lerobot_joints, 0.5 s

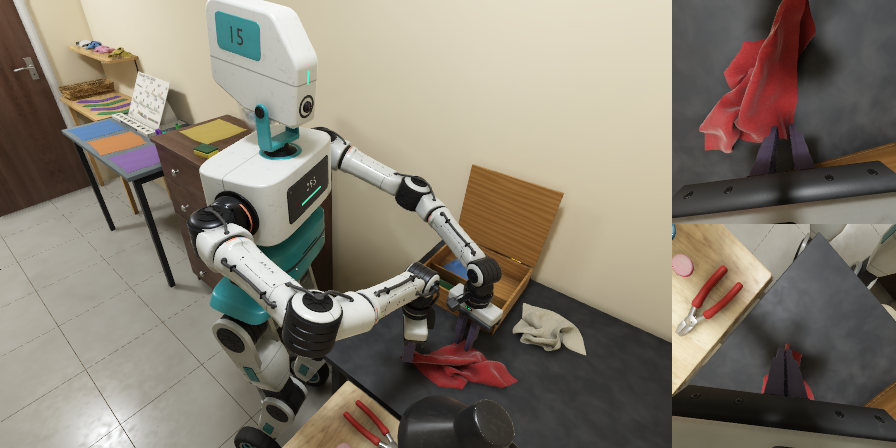R joints 89 25 -106 94 88 -74 -128, 456 -94 64, 0 0 -100, -30 95 0, 2. L joints 74 2 -88 44 78 -79 -74, 578 50 13, 0 0 -100, -90 44 0, 20. Torso joints 376. Base. Camera 543 -704 883, -35 74 -58, 91 42 0
{"right_j1.pos": 88.9, "right_j2.pos": 25.2, "right_j3.pos": -106.3, "right_j4.pos": 94.4, "right_j5.pos": 87.8, "right_j6.pos": -73.7, "right_j7.pos": -127.8, "right_grip.pos": 2, "left_j1.pos": 73.6, "left_j2.pos": 2.4, "left_j3.pos": -88.4, "left_j4.pos": 43.9, "left_j5.pos": 77.8, "left_j6.pos": -78.7, "left_j7.pos": -73.8, "left_grip.pos": 16, "t1.pos": 376.1, "forward.pos": 0.0, "left.pos": 0.0, "turn_left.pos": 0.0}

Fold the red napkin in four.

{"right_j1.pos": 88.8, "right_j2.pos": 25.1, "right_j3.pos": -106.2, "right_j4.pos": 94.3, "right_j5.pos": 87.8, "right_j6.pos": -73.7, "right_j7.pos": -128.0, "right_grip.pos": 0, "left_j1.pos": 73.3, "left_j2.pos": 2.2, "left_j3.pos": -88.2, "left_j4.pos": 43.1, "left_j5.pos": 78.0, "left_j6.pos": -78.6, "left_j7.pos": -74.6, "left_grip.pos": 9, "t1.pos": 375.9, "forward.pos": 0.0, "left.pos": 0.0, "turn_left.pos": 0.0}
